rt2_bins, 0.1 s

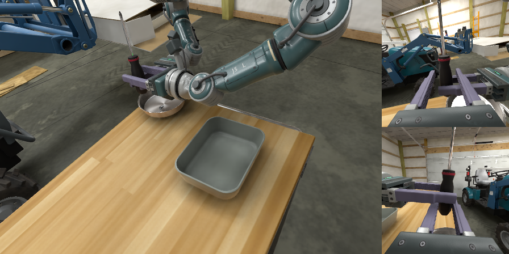R 302 76 1077, 94 33 11, 34 -94 -10, 29. L 296 67 1102, 34 -94 -10, -94 -33 -11, 52. Camera 419 609 1395, -30 -66 -69, -84 53 -14

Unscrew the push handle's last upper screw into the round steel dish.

0 128 128 128 128 128 128 255 125 135 129 128 128 128 89
